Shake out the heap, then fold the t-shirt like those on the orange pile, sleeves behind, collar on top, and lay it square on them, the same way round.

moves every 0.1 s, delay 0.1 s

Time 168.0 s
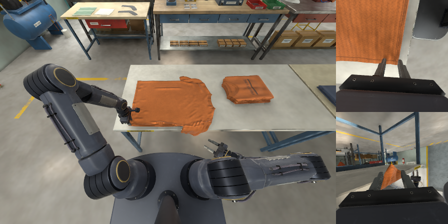C558 R573706313426526561436500423050e635616263 L432684344500600500500500400033e416556311 E500558

R491500505502503502500
R486501508504504503500
R482502511505506504497
R482502513505507505500
R481501514505506505500
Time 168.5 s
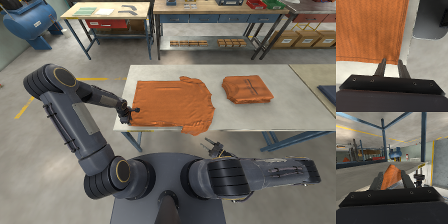C558 R566707318429518569430501428049e634624261 L432684344500600500500500400033e416556311 E500558

R482501515504505504500
R483501515502504502500
R483502516501502501500
R484502517e494514506
R487502513
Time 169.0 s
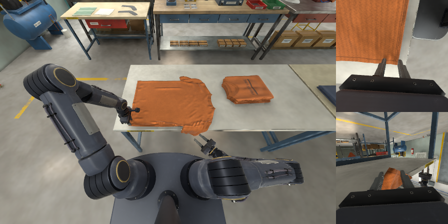C558 R556709327434510574426500433047e631636261 L432684344500600500500500400033e416556311 E500558

R490500510
R495499505
R499499501
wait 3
R501500498500500500513
R502500496500500500525
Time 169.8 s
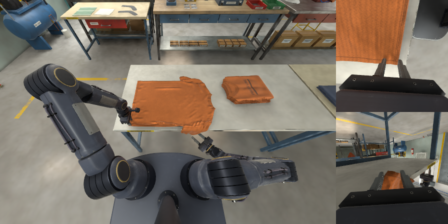C558 R553709330434511574426500433047e629639263 L432685344500600500500500400033e416557311 E500558

R503500495
R503500495500499500537
R504501495
R503501496
R502500497
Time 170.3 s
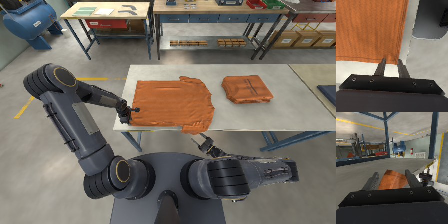C558 R555710328433511573426500433083e630638262 L432685344500600500500500400033e416557311 E500558

hold
hold
hold
hold
hold
